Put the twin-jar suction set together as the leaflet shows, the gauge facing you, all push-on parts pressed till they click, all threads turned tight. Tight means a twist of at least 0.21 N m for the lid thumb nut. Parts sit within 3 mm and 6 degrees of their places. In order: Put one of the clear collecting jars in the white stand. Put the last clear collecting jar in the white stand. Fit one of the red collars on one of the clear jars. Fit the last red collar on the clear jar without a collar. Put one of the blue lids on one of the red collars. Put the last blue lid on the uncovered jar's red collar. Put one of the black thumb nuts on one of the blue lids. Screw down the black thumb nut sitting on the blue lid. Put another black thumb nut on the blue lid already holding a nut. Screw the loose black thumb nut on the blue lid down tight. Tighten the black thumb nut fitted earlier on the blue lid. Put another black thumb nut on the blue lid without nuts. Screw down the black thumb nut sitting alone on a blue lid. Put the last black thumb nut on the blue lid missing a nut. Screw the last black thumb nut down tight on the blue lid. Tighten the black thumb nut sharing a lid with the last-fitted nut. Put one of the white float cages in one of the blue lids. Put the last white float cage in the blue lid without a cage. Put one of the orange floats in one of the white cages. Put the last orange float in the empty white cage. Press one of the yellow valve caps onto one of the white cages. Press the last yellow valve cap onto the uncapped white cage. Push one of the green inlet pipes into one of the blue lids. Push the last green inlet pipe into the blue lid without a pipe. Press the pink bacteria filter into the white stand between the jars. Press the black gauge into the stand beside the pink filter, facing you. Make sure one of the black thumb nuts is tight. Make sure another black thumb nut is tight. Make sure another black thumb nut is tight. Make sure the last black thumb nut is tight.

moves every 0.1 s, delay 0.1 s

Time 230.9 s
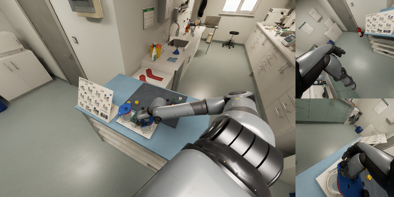C546 R491666351501600500400501506032t517522623i526571625m506571625r487540566e588578318 L355558218500600499562499421096t517513622i529394623m506393625r482393621e407570144 E462545

R501499500499465500500
R500498499498466500500
R499498499499478501500
R499499500499492500500
R500500500
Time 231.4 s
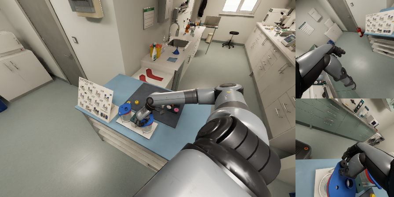C546 R491666351500600501410500457032t517523623i526571625m506571625r487540566e580575326 L355558218501600499562499421096t517513622i529394623m506393625r482393621e407570144 E462545

hold
hold
hold
R500500499500500501500t500504500i499494500m500495500
hold
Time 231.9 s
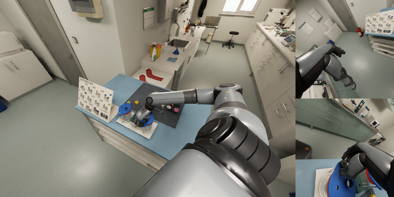C546 R491665351500600500410500457031t517523623i526571625m506571625r487540566e579575327 L355558218501600499562499421096t517513622i529394623m506393625r482393621e407570144 E462545

R501500500500502500500t500504500i499494500m500495500
R501500500500506500500t500503500i500496500m500495500
R501500500500517500500t500503500i500499499m500495500
R501501501501529500500t500499500i500497499m500499499
R501501501501533500500t501504499i500494499m500498499r500500499e516497488
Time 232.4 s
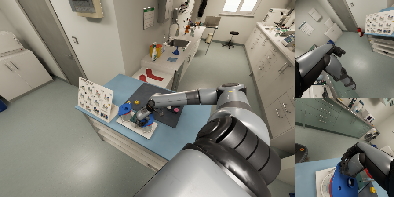C546 R491666351500600500403500474021t517527623i525566625m506564625r487540566e582574326 L355558218501600499562499421096t517513622i529394623m506393625r482393621e407570144 E462545

R501500500500533501500t501510498i499491498m500496498r500500497
R500500499500533501500t501515496i499489497m500493497
R499500499500533501500t501513496r500500497e516536467
R499501499500539501500t502514496i499489497m500492497r500500497
R499500500501547500500i499490497r500500497
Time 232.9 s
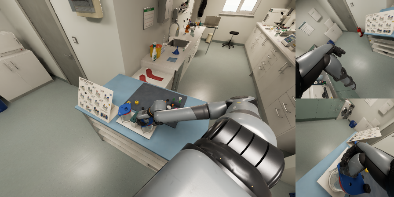C546 R491666350500600499407500536019t516528623i525564625m506563624r487540563e590581315 L355558218501600499562499421096t517513622i529394623m506393625r482393621e407570144 E462545

R500500500501552500500i499491498m500493498r500500497
R500500500501554500500m500494498r500500497
R500500500501553500500e462550460
R500500501501552500500
R500500501500553500500t503514496r500501498
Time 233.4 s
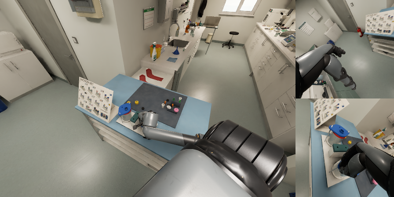C546 R491666351499600500476500597019t516528623i525564625m506563624r487540559e581612289 L355559218501600499562499421096t517513622i529394623m506393625r482393621e407570145 E462545

R500500501500553499500e442529486
R500500500500553499500
R500500500500552499500t503515496r500502499
R500500500500535499500e459507499
R499500500500514499500
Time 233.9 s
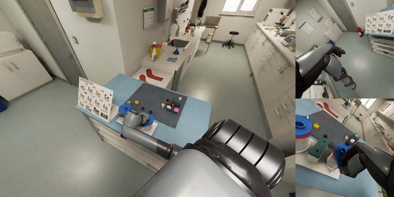C546 R491666351499600500565500576019t516528623i525563625m506563624r487542557e551626280 L355559218501600499562499422096t517513622i529394623m506393625r482393621e407570144 E462545

hold
hold
R500500500499498500500t503513497i499492498m500495498
R500500500499493499500t501505499i500497499m500498499
R500500500499475499500t499500500i500501500m500501500
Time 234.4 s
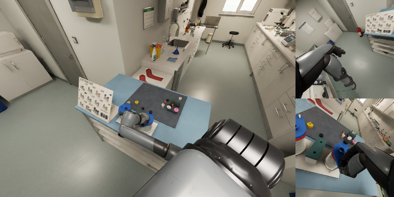C546 R491666351500600500567500574019t517528623i525564625m506563624r486543556e547626281 L355558218501600499562499421096t517513622i529394623m506393625r482393621e407570144 E462545

R500500500499457500500t499499500e549489505
R500500500500450501500t500498500i500501500m500502500
R500501499500448501500t500498500i500502500m500502500
R500501499500447501500t500496500i500505500m500505500e555469518
R500500500499448501500t500495500i501506500m500506500r500499505
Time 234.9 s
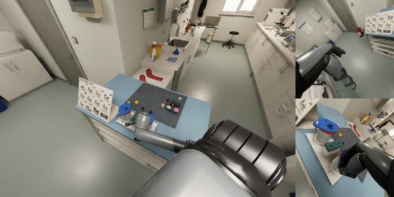C546 R490666351501600500491500600025t516525623i525566625m506566625r486543556e569620284 L355558218501600499562499421096t517513622i529394623m506393625r482393621e407570144 E462545

R500499500499448501500t500497500r500497506
R501499500500448501500t501500500i500502499r500498507e534447541
R501500500500449501500r500499505
R501499501499451501500r500500504
R501498503499457501500r500500503
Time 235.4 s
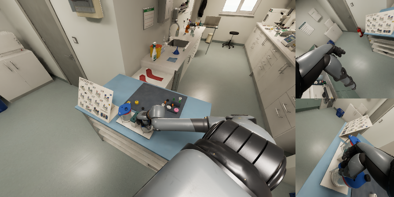C546 R490666350501600500412501548032t517522623i526571624m506571625r487540564e590594304 L355558218501600499562499421096t517513622i529394623m506393625r482393621e407570145 E462545

R502498504499464500500
R502499504499467500500e482465532
R501499503499467500500e481485522
R500498501499465500500
R499498499499465500500
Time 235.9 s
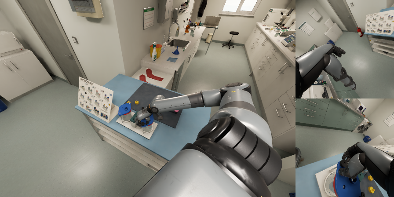C546 R492666351501600500402501482032t517523623i526571624m506571625r487540567e584572324 L355559218501600499562499421096t517513622i529394623m506393625r482393621e407570144 E462545

R499498499499477501500
R499499500
hold
hold
R500500499500500499500t500501500i500499500m500498500
